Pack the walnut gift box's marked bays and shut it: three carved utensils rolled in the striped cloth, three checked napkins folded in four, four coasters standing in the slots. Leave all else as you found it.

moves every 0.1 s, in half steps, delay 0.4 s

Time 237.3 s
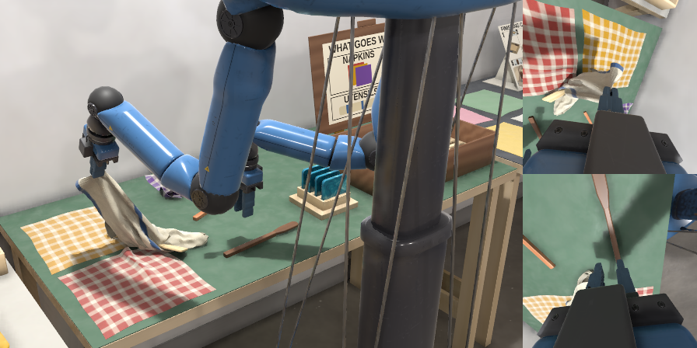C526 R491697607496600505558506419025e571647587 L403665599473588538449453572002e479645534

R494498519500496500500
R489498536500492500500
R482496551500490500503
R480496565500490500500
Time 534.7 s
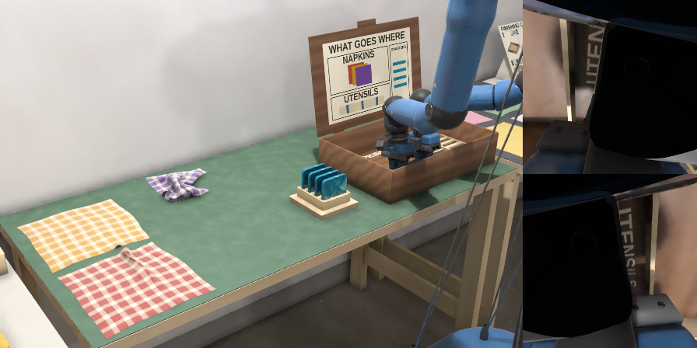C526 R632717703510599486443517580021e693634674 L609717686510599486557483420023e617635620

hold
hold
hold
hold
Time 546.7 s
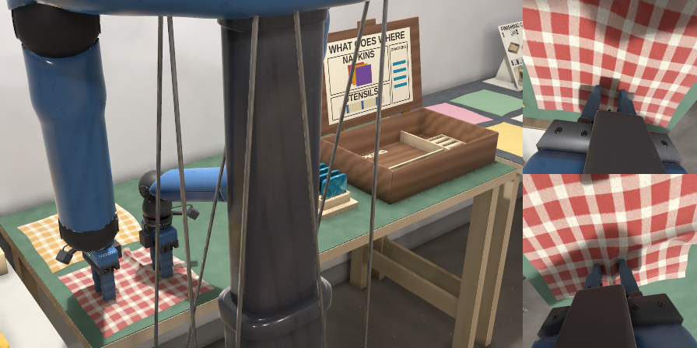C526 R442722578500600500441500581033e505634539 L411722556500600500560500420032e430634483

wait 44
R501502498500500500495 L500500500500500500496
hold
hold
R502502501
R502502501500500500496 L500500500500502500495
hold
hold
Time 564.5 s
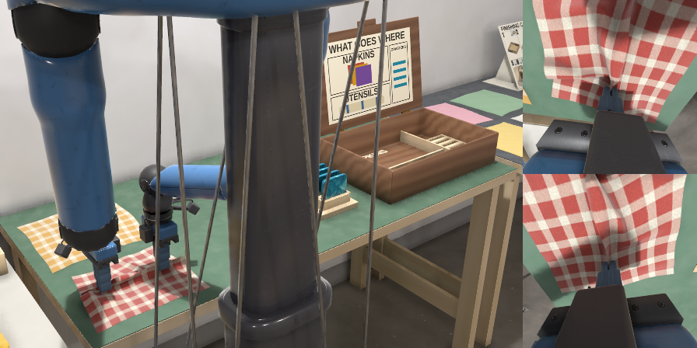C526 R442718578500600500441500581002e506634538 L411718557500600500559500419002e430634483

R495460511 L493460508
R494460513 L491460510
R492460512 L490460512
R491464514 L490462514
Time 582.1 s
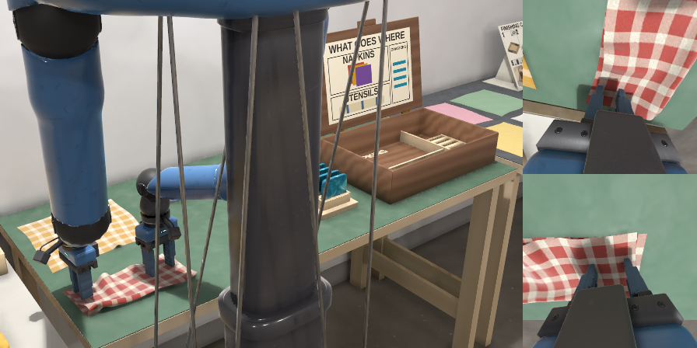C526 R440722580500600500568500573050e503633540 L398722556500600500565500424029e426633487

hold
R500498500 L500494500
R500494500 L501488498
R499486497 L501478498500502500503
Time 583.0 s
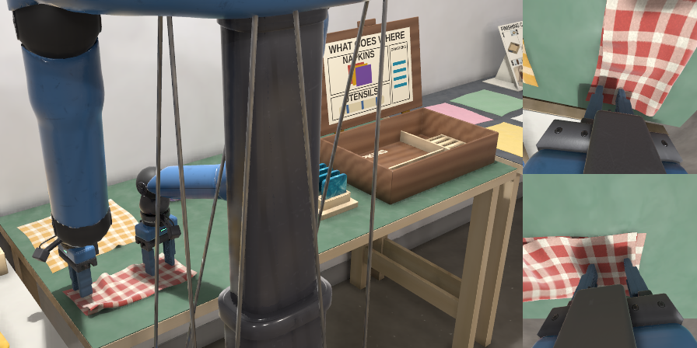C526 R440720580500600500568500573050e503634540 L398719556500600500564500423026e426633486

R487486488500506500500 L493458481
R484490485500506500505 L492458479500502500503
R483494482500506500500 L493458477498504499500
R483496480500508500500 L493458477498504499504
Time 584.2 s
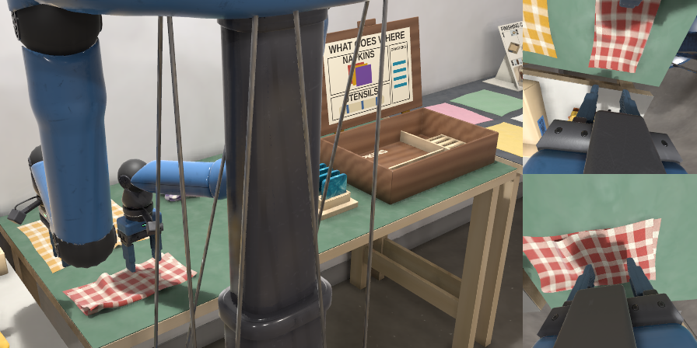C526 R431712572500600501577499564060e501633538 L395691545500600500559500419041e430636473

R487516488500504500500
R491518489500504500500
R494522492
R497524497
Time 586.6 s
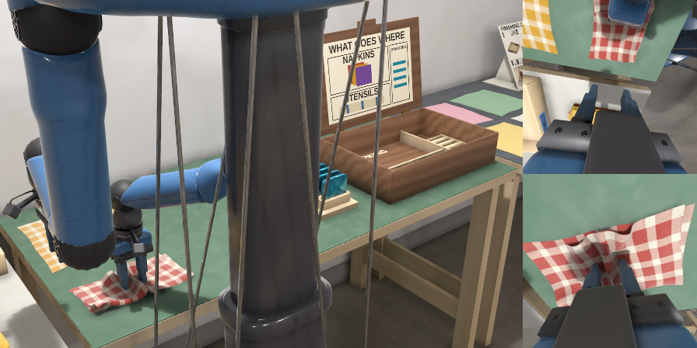C526 R426722566499600500581500558031e495631539 L394687543500600500558500419044e430636472

hold
R506502502500500500495
hold
R504502501500500500494
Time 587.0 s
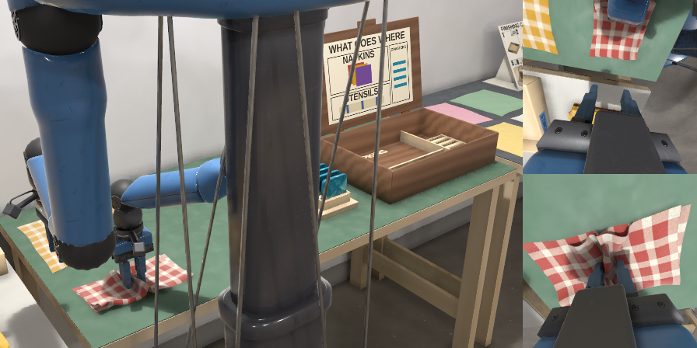C526 R426722566500600500582500558021e494631539 L394687543500600500558500419044e430636472

R504502501
R506502502500500500497
R506502502
R504502501501500498497
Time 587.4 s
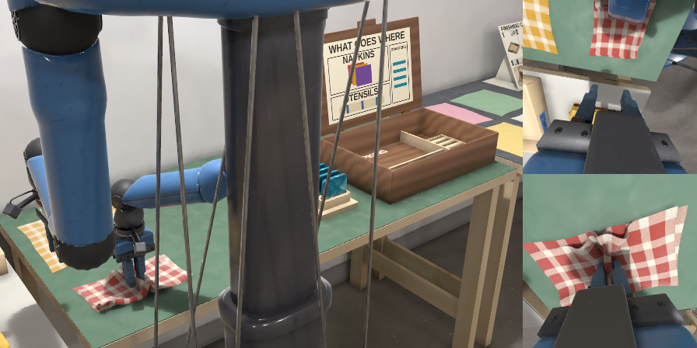C526 R427722567500600500582500558011e495632539 L394687543500600500558500419044e430636472

L500500500
R502502501500500500500
hold
hold
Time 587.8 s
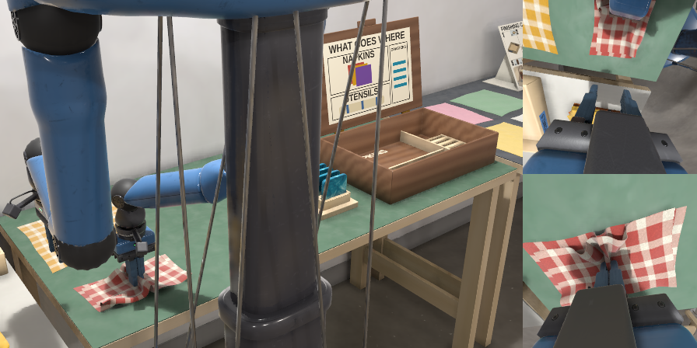C526 R428722567500600500582500558002e496632539 L394687543500600500558500419044e430636472

R502502501500500500504
hold
hold
hold
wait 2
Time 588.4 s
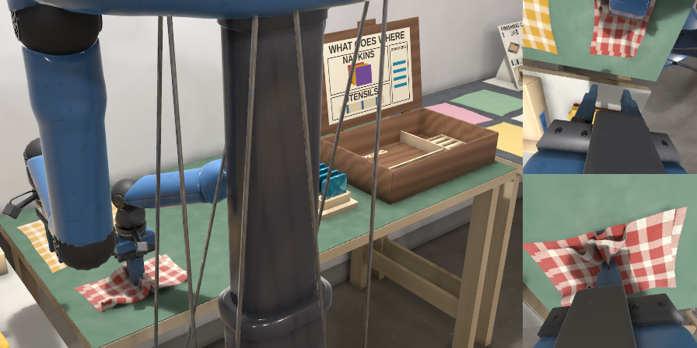C526 R428722567500600500582500558002e496632539 L394687543500600500558500419044e430636472

R502498501
R502492501
R500480500
R500472500
R500466500
R501462498
R501460498
R500460500
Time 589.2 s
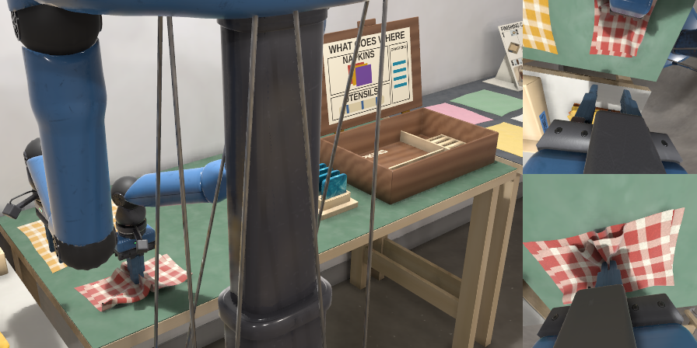C526 R428720567500600500582500558002e497632538 L394687543500600500558500419044e430636472

R499460502
R499460502
R499460502
R501460504
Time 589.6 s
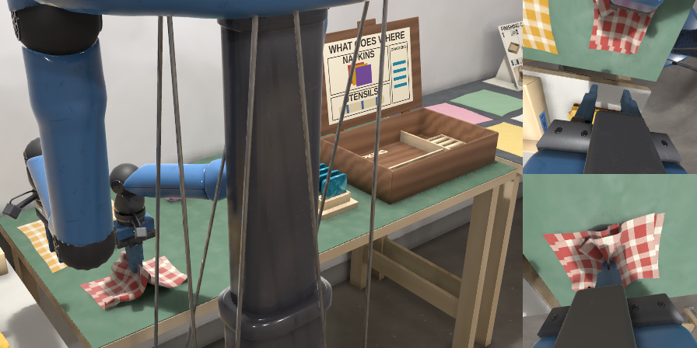C526 R428712567500600500582500558002e500633537 L394687543500600500558500419044e430636472

R501460504
R501462504
R499464504
R499470502
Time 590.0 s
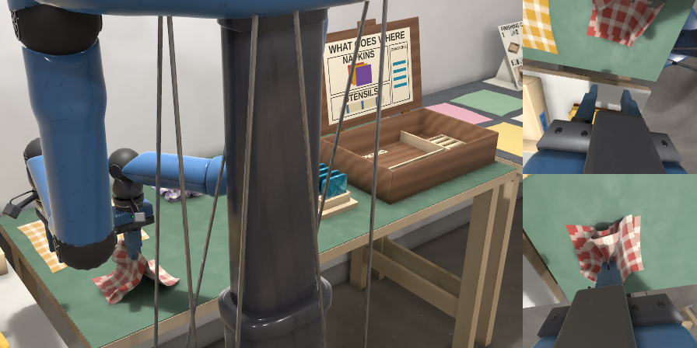C526 R428703567500600500582500558002e501633537 L394687543500600500558500419044e430636472

R499478502
R501486503
hold
hold
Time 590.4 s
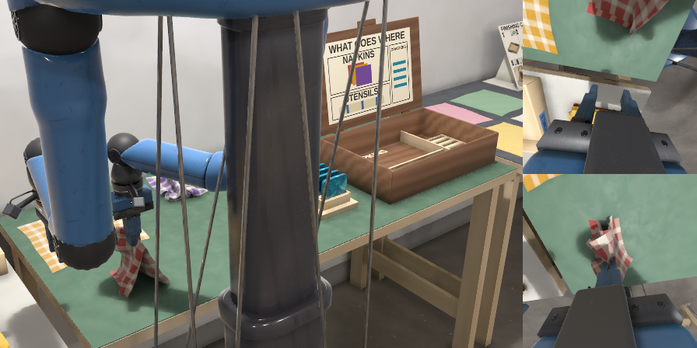C526 R428694568500600500582500558002e502634537 L394687543500600500558500419044e430636472

hold
hold
R500492500
R501484504
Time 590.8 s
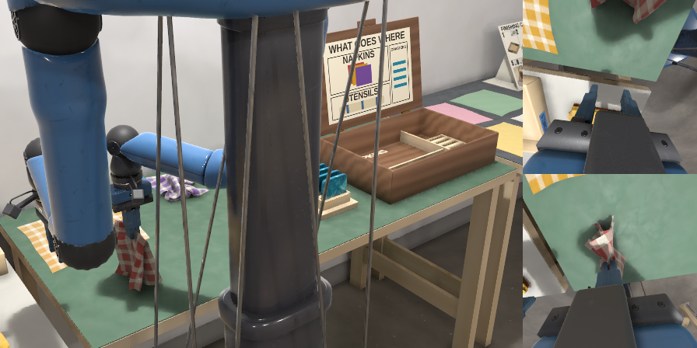C526 R428691569500600500582500558002e502634537 L394687543500600500558500419044e430636472

R505470510502500501500
R509456513503500503500
R510448516505500504500
R512444521505500504500
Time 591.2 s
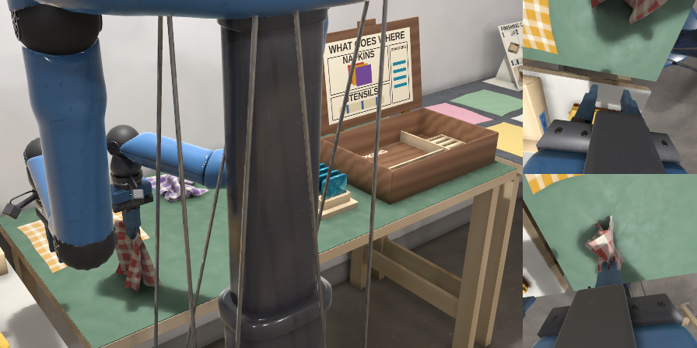C526 R428690569500600500582500558002e502634537 L394687543500600500558500419044e430636472

R518446529506500502500
R523450534506500502500
R527456540505500504500
R531460543505500504500
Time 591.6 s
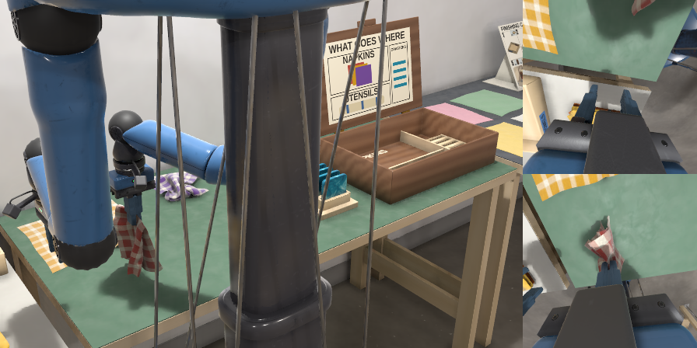C526 R430681572498600503582500558002e503634537 L394687543500600500558500419044e430636472

R532462545507500504500
R532464545507500504500
R529466540505500504500
R525470535504500501500
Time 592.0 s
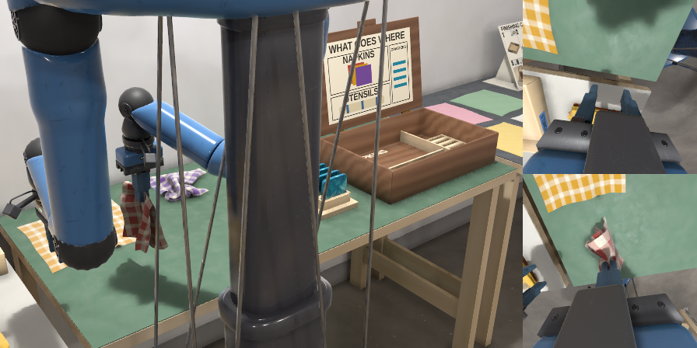C526 R434670579495600507582500558002e505634538 L394687543500600500558500419044e430636472

R518480524504500501500
R508488515
R504494508
hold
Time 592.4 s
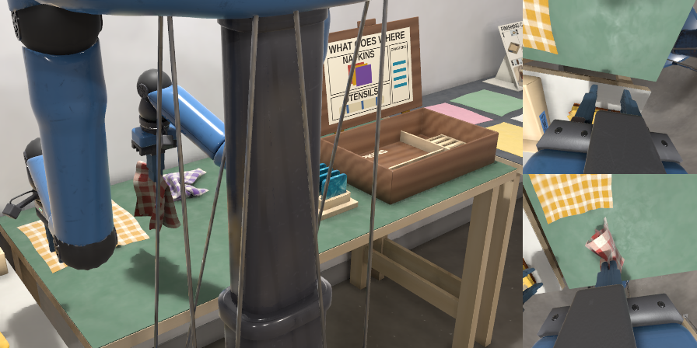C526 R441662588491599511582501558002e507634539 L394687543500600500558500419044e430636472

hold
hold
B500499500
B501495500
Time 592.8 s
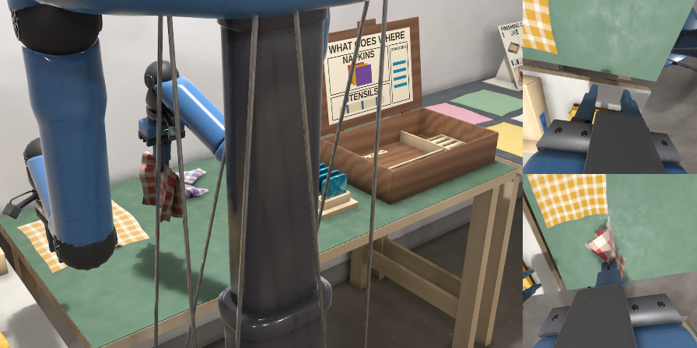C526 R444659592491599512582500558002e507634540 L394687543500600500558500419044e430636472

B501489500
B502484500
B503478500
B504472500
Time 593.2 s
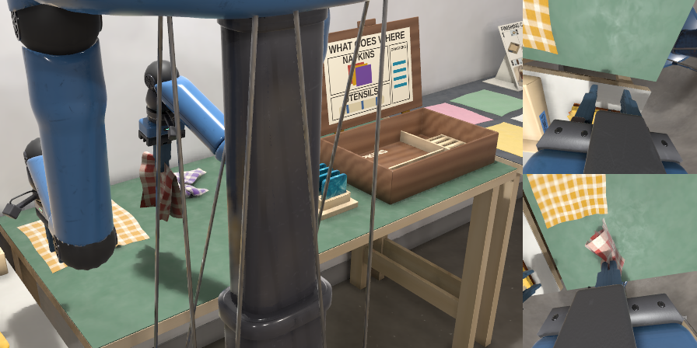C526 R444659592491599513582500558002e507634540 L394687543500600500558500419044e431636472

B504467501
B504463501
B505458500
B506454500
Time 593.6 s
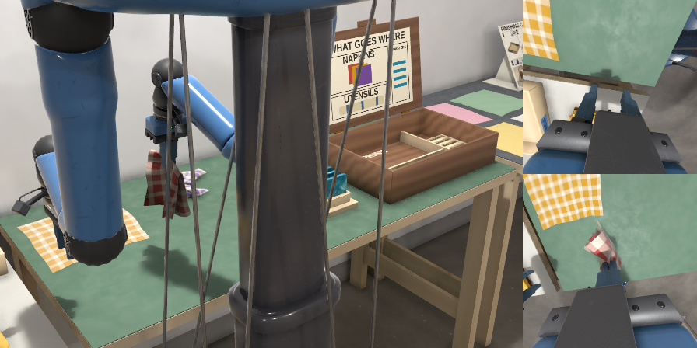C526 R449659597491599513582500558002e512634545 L399687547500600500558500419044e435636477

B507450501
B507447501
B507443500
B507440500
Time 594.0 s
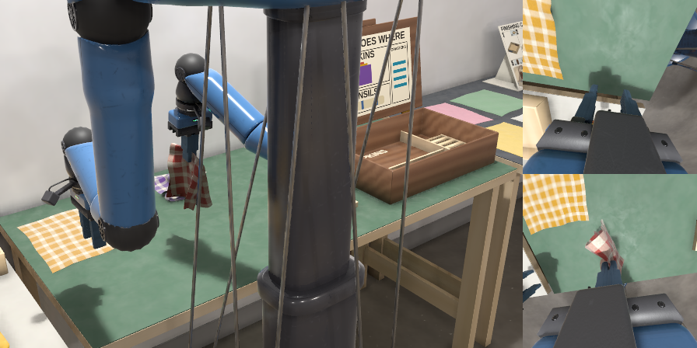C526 R461659608491599513581500558002e524634556 L411687559500600500558500419044e448636488

B508437501
B508436501
B508435501
B508434501
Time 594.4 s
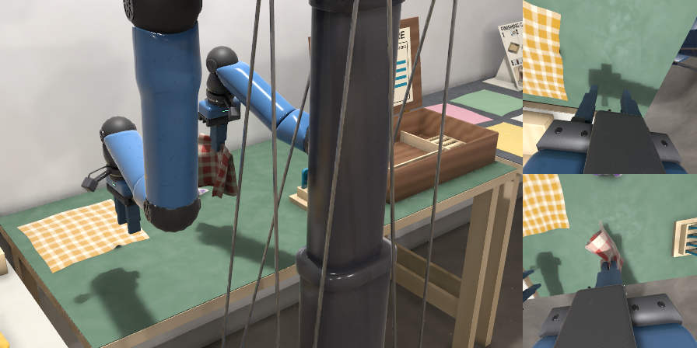C526 R478659624491599512581500558002e541634572 L428687575500600500558500419044e465636504

B508434501
B508433500
B509434500
B509435501
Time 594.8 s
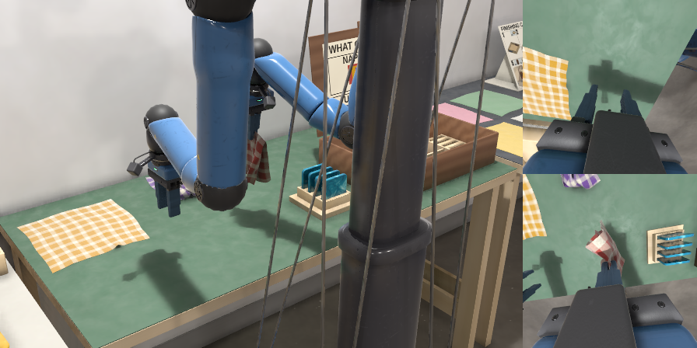C526 R499659644491599512581500558002e562634592 L449687594500600500559500419044e486636524

B508436501
B507438501
B507441501
B507443500
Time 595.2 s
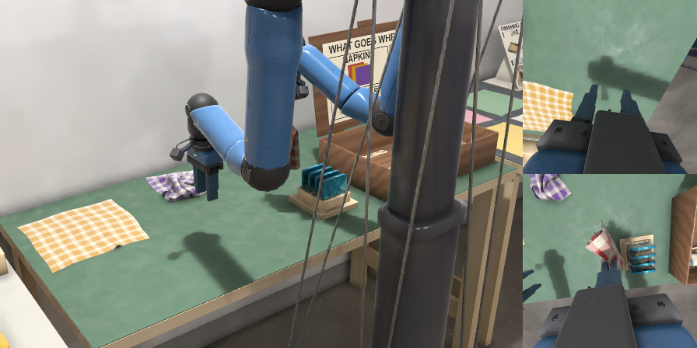C526 R520659664491599512581500558002e583634612 L471687614500600500559500419044e507636544

B507447500
B506450501
B506454501
B505459500
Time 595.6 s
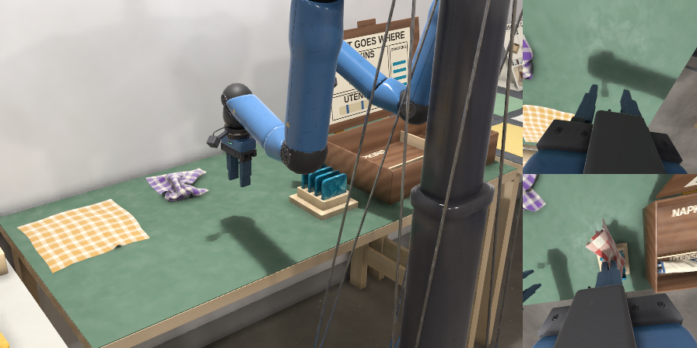C526 R540659683491599512581500559002e603634631 L491687633500600500559500419044e528636563

B504464500
B504469500
B504473500
B503479500
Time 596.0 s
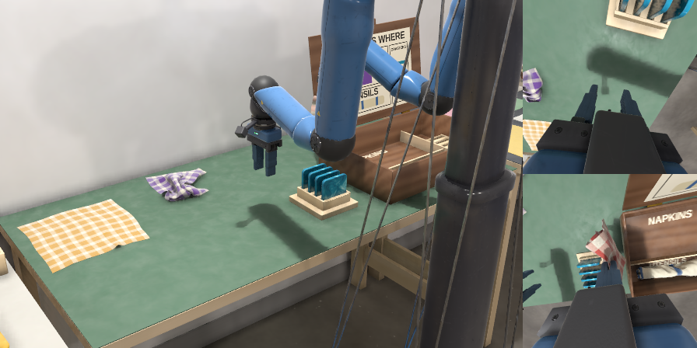C526 R557659699491599512581500559002e620634647 L507687649500600500559500419044e544636578

B502484501
B501490501
B500495500
hold
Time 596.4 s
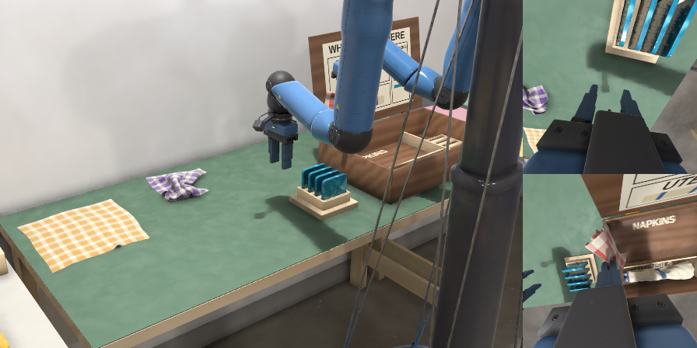C526 R567659708491599512581500559002e630634657 L518687659500600500559500419044e555636588

hold
hold
hold
hold
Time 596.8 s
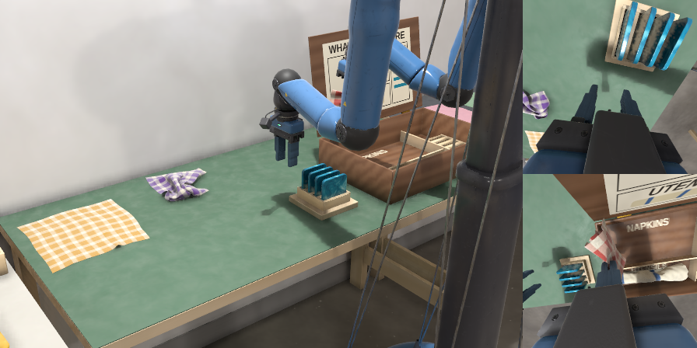C526 R571659712491599512581500559002e634634660 L521687662500600500559500419044e558636591

hold
hold
hold
hold
